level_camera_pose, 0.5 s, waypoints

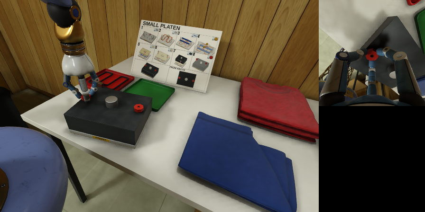R -232 317 463, 0 100 0, 100 0 -4, 24, tips 0 -20 146, 18 11 146, -17 11 146. Camera 416, 4 60 80, 100 -7 0
R442579366500600500600500496024t500500500i500500500m500500500

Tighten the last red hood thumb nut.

R442579366500600500593500463010t500516492i478488487m521484486
